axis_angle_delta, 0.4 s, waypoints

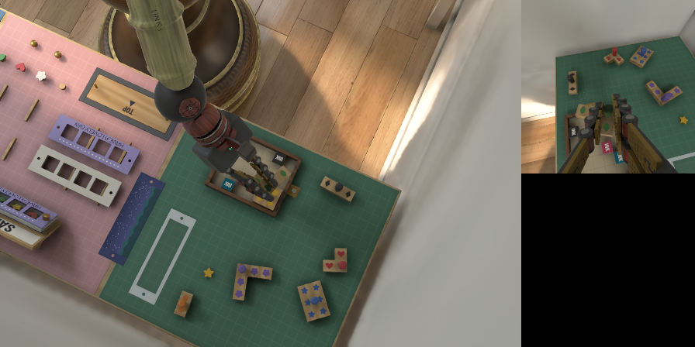R 505 499 131, 15 59 -79, 97 -23 1, 14. Base. Camera 735 573 1310, -21 -8 -98, -37 93 1

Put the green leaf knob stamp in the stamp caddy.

position: 0.6 -3.8 -2.0; rotation: 0.35 -0.03 0.94 19.8; gripper: 0.0
base: 0.0 0.0 0.0
